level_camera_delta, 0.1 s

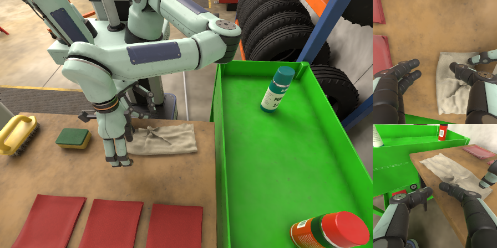R -155 521 449, 68 52 -52, -59 -4 -81, 48, tips 0 -16 177, 15 18 178, -15 91 178. L -199 497 278, 1 99 -12, -6 12 99, 69, tips 0 47 176, 15 -45 178, -15 -45 178. Camera 1345, -2 80 60, 100 2 0

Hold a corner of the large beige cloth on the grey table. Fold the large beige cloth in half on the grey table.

R500504501504500498486t500500500i500500500m500493503 L500504501502500500501t500501500i500500500m500500500
